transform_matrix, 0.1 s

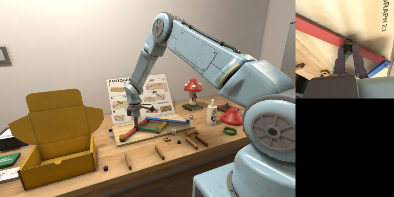R 219 -548 49, 0 0 -100, -14 -99 0, 15. Base. Camera 377 144 403, -30 -91 -29, -94 33 -5
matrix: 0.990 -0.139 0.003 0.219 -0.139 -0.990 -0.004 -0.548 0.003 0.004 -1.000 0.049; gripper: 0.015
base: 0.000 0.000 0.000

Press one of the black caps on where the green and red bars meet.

matrix: 0.990 -0.139 0.003 0.219 -0.139 -0.990 0.000 -0.548 0.003 0.000 -1.000 0.038; gripper: 0.000
